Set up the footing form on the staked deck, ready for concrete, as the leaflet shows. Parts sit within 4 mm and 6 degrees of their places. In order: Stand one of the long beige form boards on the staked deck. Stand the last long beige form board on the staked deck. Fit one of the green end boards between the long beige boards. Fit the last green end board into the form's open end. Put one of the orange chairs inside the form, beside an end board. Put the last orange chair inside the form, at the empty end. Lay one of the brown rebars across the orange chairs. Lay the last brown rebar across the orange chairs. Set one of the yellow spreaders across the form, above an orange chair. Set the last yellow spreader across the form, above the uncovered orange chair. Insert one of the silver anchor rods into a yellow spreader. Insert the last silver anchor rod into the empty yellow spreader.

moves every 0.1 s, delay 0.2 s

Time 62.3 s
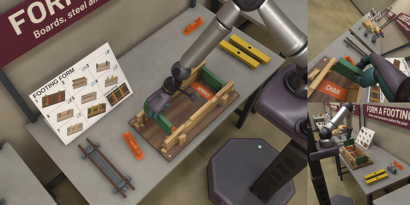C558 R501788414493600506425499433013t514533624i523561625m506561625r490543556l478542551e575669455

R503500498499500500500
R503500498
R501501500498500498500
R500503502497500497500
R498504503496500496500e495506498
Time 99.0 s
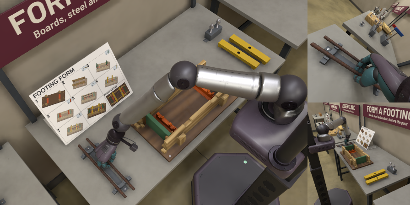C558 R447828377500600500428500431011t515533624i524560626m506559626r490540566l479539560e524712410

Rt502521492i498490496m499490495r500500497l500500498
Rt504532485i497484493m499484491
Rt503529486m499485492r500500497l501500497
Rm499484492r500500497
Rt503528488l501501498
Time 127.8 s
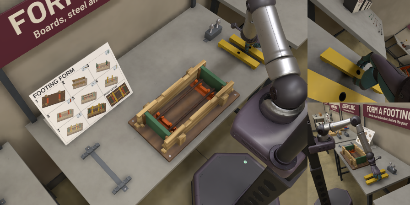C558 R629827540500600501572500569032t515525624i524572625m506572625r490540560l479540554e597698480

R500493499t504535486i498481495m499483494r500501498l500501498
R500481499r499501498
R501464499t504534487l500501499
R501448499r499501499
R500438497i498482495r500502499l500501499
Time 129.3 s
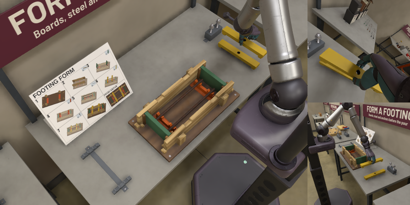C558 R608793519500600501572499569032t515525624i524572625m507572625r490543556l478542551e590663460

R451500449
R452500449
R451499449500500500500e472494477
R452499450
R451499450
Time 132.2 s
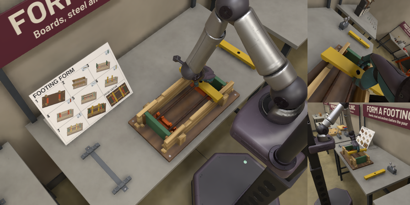C558 R552798463500600500573500568032t517525624i524572625m506571625r490543556l478542551e558662438

R502512499
R501514500t502535486
R501515500e488513500
R501514500
R502513499
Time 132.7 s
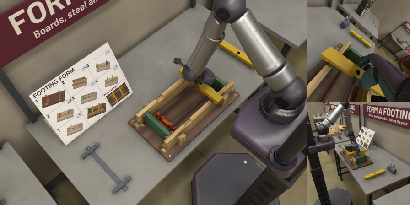C558 R552802462499600500572501570032t517525624i524572625m505571625r490543556l478542551e556665438

R502509500
hold
hold
hold
R501500500t502527492i498486497m500487496
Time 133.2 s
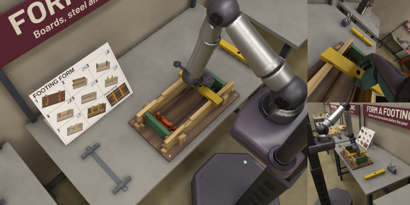C558 R552807463499600500572501570032t516525624i524572625m505572625r490543556l478542551e552669438

Rt501509498i499495499m500495499
Rt500499500i500501500m500501500
Rt500497500i501503500m500503500
Rt500496500i501505500m500505500
Rt500491500i500508500m500509500r500498504l500498504
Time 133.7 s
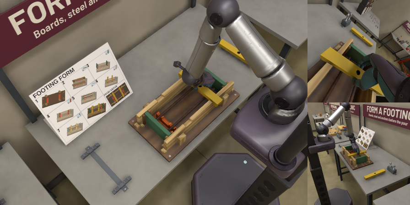C558 R552807463499600501572501570036t516522624i524573625m506573625r490543556l478542551e552669438

Rt499493500i500505500m500505500l500499503
Rt499496500i499501500m500501500r500498507l501498506
Rr500500504l501500503
Rm501499500r500500504l500500503
Rr500500502l500500502
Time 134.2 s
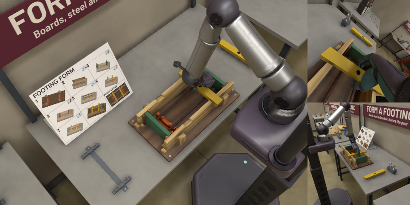C558 R552807463498600500572501570050t515515624i524579625m506579625r490541562l478540556e552669438

Rr500500502
R501498500r500500502
R501488500l501500501
R503476502r500499501
R513468512
R525467525l500499501
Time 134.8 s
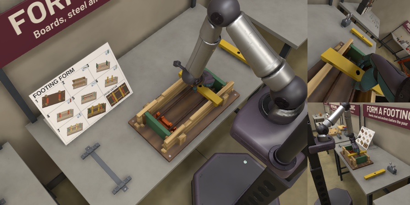C558 R552805463498600500572501570049t515515624i523579625m507579625r490541566l479540559e553668438

R536475538
R542484546500499500500
R545493550
R546497551
R547499551
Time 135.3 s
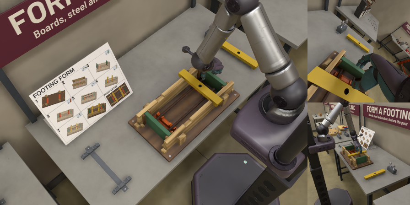C558 R563795475498600500571501570049t515515624i523579625m507579625r490540566l479539560e564658440

R547499551
R547499552e519505520
R547499552501499500500e520506520
R547499551e521508521
R547501551e523510524
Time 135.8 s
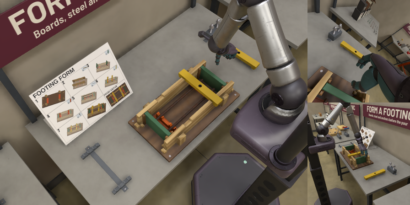C558 R582794496498600500571501570049t515515624i523579625m507579625r490540566l479539560e574658448

R546504551500500499500e523514526
R545509550
R544519548
R541528544501499500500
R534540537501499500500
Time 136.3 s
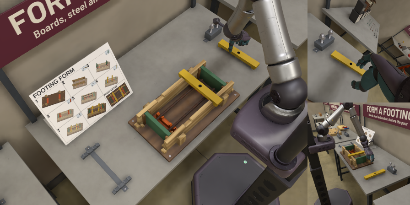C558 R600796517499600500571501571049t515515624i523579625m507579625r490540566l479539560e584663458

R526547528
R516548517
R508542509
R503528503
hold
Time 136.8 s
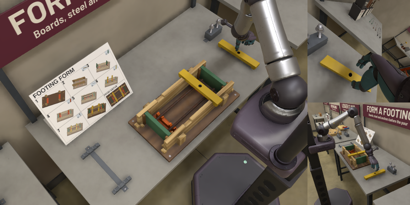C558 R612813531499600500570501571049t515515624i523579625m507579625r490540566l479539560e588680471

hold
hold
hold
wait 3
R500499498
hold
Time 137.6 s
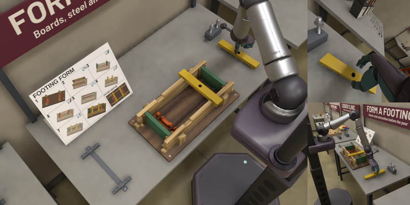C558 R613819531499600500570500571049t515515624i523579625m507579625r490540566l479539560e587686474

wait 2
R500506499
R500513499
R500518499
R501518499
R501516499
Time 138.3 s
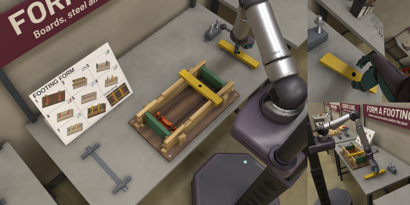C558 R612820531499600500570500572049t515515624i523579625m507579625r490540566l479539560e586688474

R501514499
R500509499
hold
R500501499500500499500
Rt500506500i500494500m500494500
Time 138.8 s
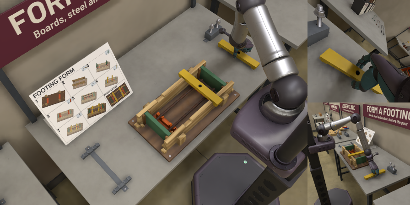C558 R612827531499600500570500571049t515515624i523579625m507579625r490540566l479539560e586694476

Rt500504500i500498500m500499500
Rt501517497i500493499m499493498r500500498l500501498
Rt500504500i500495500m500495500r500501500l500501500
Rt500499500m500496500r500500501
Rt500507499i500496500m500497500r500500501l501500500
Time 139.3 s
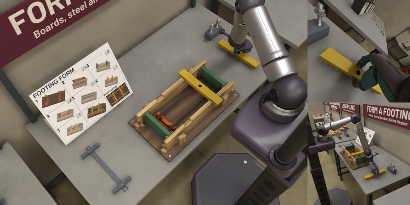C558 R612827531500600500570500571039t515521624i523575625m506575625r490540566l479539559e585694476

Rt502525493i499491498m499492497r500500497l501500498
Rt504539485i498484495m499486494
Rt504537485i498483495m499484494l500500497
Rt504537485i498479494m500481493r500500497
Rl500500498
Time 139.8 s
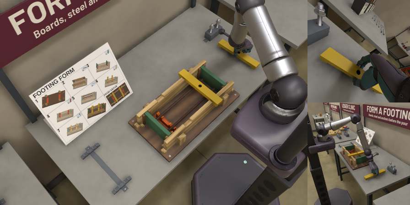C558 R612827531500600500570500571032t515525623i523572625m506572625r490540564l479540558e585694476

Rr500500497l501501498
Rr500500497l501501498
hold
Ri498480494r500501497l500500498
R501493499
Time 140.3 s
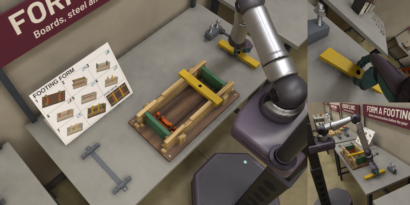C558 R612827531500600500570500571032t515525624i524572625m507572624r490540559l479540554e585694476

R501481499
R501465499r499501499l500501499
R500450499
R500439499
R500434498m499482494r500501499l500501499
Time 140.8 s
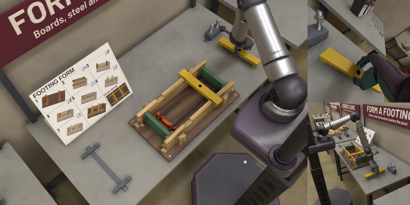C558 R613821531500600500570500571032t515525624i524572625m507572624r490541557l479541552e586690475

R494436491
R483445479e505451469
R471458467e492460467
R461473458t505536486i498481495r500501500e482469469
R457484452500501500500e477478472
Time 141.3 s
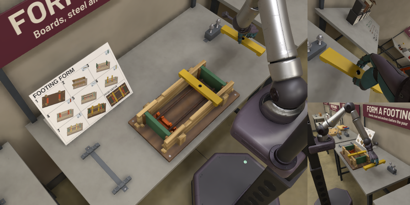C558 R610796528500600501570499571032t515525624i524572625m507572625r490542556l478542551e592669465

R454493450e475484475
R454497449t504535486m499483494e474488476
R454499449t503534487i497482495e475491478
R454499449499501500500t503533487m499484494e476492478
R454499449i498482495
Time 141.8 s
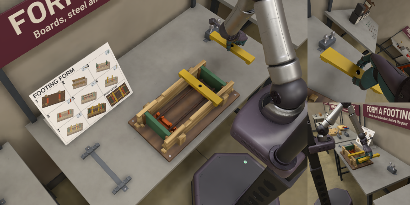C558 R591791509500600501571499571032t516525624i524572625m507572625r490543556l478542551e583659454

R454500449
R454500449
R454500449500501501500
R454499450
R455499449
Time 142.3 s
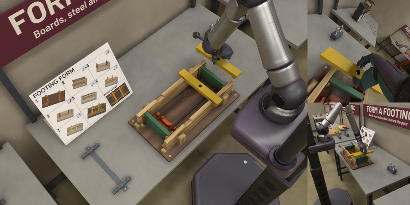C558 R572791488500600500571500570032t516525624i524572625m507572625r490543556l478542551e573656445

R455499449
R454500449
R454500450499501500500
R454500450e476507481
R455500450
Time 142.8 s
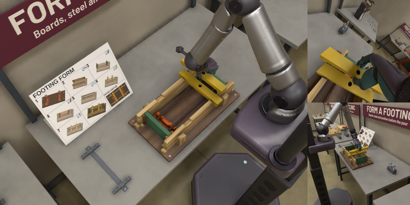C558 R553791467500600501572500569032t516525624i524572625m507572625r490543556l478542551e564656437

R455500449
R455501450
R455504450500501500500
R456508452
R461513457
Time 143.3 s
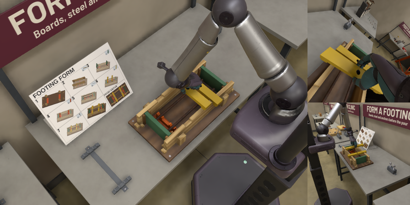C558 R533791447500600500573500569032t516525624i524572625m507572625r490543556l478542551e554660429

R470517466
R482517478
R491511489
hold
hold
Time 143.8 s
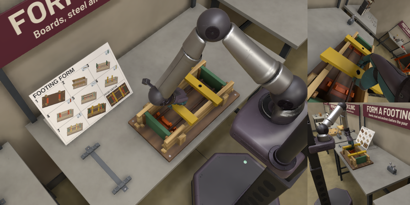C558 R519797432501600500573499568032t516525624i524572625m507572625r490543556l478542551e544669424

hold
hold
hold
R502499501
R503499501
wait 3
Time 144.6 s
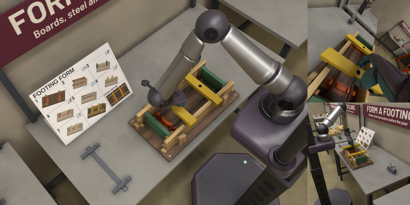C558 R519798432500600500573500568032t516525624i524572625m507572625r490543556l478542551e543670424

R501505499
R501510499e494507497
R501515499
R501516499
R502517499500499501500
R502516500
